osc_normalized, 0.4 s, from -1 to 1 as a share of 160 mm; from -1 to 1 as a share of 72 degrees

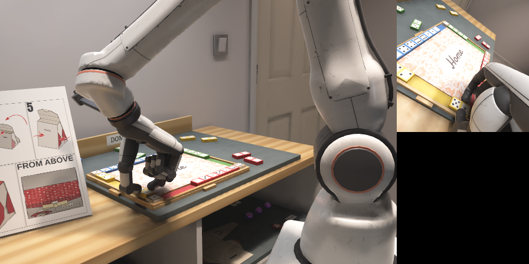R 483 -44 32, 8 8 -99, -37 -92 -10, 9, tips 24 44 155, 25 85 157, 9 64 89, -14 61 80, -31 59 72. Base. Camera 50 648 372, 39 -89 -24, -92 -40 -2

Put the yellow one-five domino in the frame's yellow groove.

[-0.002, 0.008, -0.016, -0.068, 0.024, 0.000, 1.00, 0.000, 0.000, 0.000, 0.000, 0.000, 0.000, 0.000, 0.000, 0.000, 0.000, 0.000, 0.000, 0.000, 0.000, 0.000, 0.000, 0.000, 0.000]
